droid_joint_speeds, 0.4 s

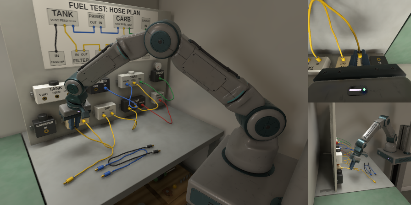R joints -32 49 -9 76 -8 36 38, 694 278 110, 37 -3 -93, 7 100 0, 12. Torso joints 598. Camera 2 610 509, 57 -73 -37, -78 -63 4

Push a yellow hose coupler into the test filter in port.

[0.13, 0.21, -0.01, -0.24, 0.04, 0.04, 0.01, 1.00, 0.000]
